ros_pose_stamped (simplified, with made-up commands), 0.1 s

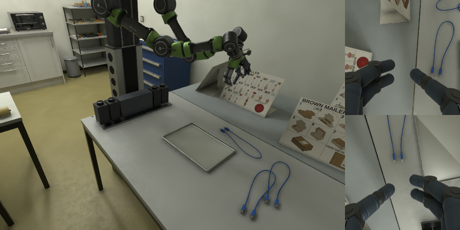R 700 143 1065, 1 0 -100, -24 -97 0, 21, tips 0 -20 146, 12 19 146, -12 19 147. L 697 298 1076, 50 10 -86, -11 -98 -18, 22, tips 0 20 146, 12 -19 146, -12 -19 146. Base. Camera 1180 -867 1479, -58 63 -51, 73 69 3
right_pose: {position: {x: 0.7002, y: 0.1431, z: 1.0650}, orientation: {x: -0.993, y: 0.119, z: -0.003, w: 0.001}}
right_gripper: {position: 0.0214}
right_thumb: {thumb_x: 0.0000, thumb_y: -0.0198, thumb_z: 0.1458}
right_index: {index_x: 0.0115, index_y: 0.0186, index_z: 0.1465}
right_middle: {middle_x: -0.0115, middle_y: 0.0188, middle_z: 0.1467}
left_pose: {position: {x: 0.6966, y: 0.2978, z: 1.0756}, orientation: {x: -0.962, y: 0.077, z: -0.252, w: 0.074}}
left_gripper: {position: 0.0217}
left_thumb: {thumb_x: 0.0000, thumb_y: 0.0197, thumb_z: 0.1457}
left_index: {index_x: 0.0115, index_y: -0.0192, index_z: 0.1463}
left_middle: {middle_x: -0.0115, middle_y: -0.0191, middle_z: 0.1462}
base: {forward: 0.0000, left: 0.0000, turn_left: 0.000}

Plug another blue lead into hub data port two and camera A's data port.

right_pose: {position: {x: 0.7036, y: 0.1435, z: 1.0533}, orientation: {x: -0.993, y: 0.119, z: -0.001, w: 0.001}}
right_gripper: {position: 0.0218}
right_thumb: {thumb_x: 0.0000, thumb_y: -0.0201, thumb_z: 0.1458}
right_index: {index_x: 0.0115, index_y: 0.0189, index_z: 0.1466}
right_middle: {middle_x: -0.0115, middle_y: 0.0190, middle_z: 0.1466}
left_pose: {position: {x: 0.6997, y: 0.2980, z: 1.0627}, orientation: {x: -0.962, y: 0.077, z: -0.250, w: 0.074}}
left_gripper: {position: 0.0216}
left_thumb: {thumb_x: 0.0000, thumb_y: 0.0191, thumb_z: 0.1450}
left_index: {index_x: 0.0115, index_y: -0.0191, index_z: 0.1460}
left_middle: {middle_x: -0.0115, middle_y: -0.0193, middle_z: 0.1461}
base: {forward: 0.0005, left: 0.0001, turn_left: 0.000}
